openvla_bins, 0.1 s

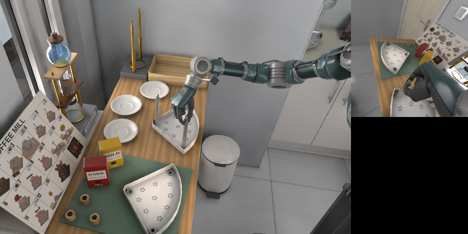R 39 15 1188, 11 85 51, -81 37 -45, 3, tips 14 33 124, 16 58 125, 7 43 69, -9 40 61, -21 40 55. Base. Camera 993, 5 -73 -69

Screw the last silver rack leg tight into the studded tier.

129 128 129 126 157 154 0 128 128 128 128 128 128 128 128 127 127 128 127 128 128 127 128 128 128
